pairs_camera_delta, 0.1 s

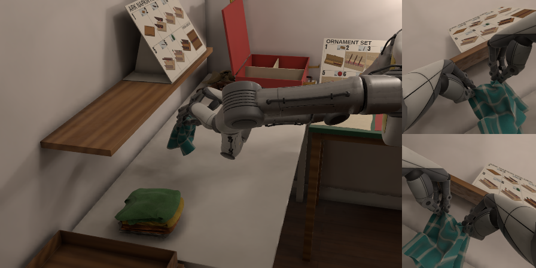R -31 -82 1688, -77 59 25, -64 -72 -25, 0, tips 17 41 134, 26 53 135, 7 55 136, -11 52 131. L -56 -44 1615, -61 35 71, 59 80 11, 0, tips 18 -45 134, 26 -60 137, 6 -60 136, -11 -52 132. Base. Camera 888, -4 -89 -45

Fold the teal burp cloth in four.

R: position x=-7 y=+16 z=+19 rotation rx=-0.5 ry=-0.2 rz=-0.8 thumb thumb_x=+5 thumb_y=+40 thumb_z=-22 index index_x=-8 index_y=-24 index_z=-13 middle middle_x=-2 middle_y=-15 middle_z=-8 ring ring_x=+0 ring_y=+0 ring_z=+0 | L: position x=-7 y=+15 z=+19 rotation rx=+0.1 ry=+0.7 rz=-0.3 thumb thumb_x=+5 thumb_y=-41 thumb_z=-23 index index_x=-7 index_y=+28 index_z=-14 middle middle_x=+0 middle_y=+13 middle_z=-7 ring ring_x=+0 ring_y=+0 ring_z=+0 | base forward=+0 left=+0 turn_left=+0.0
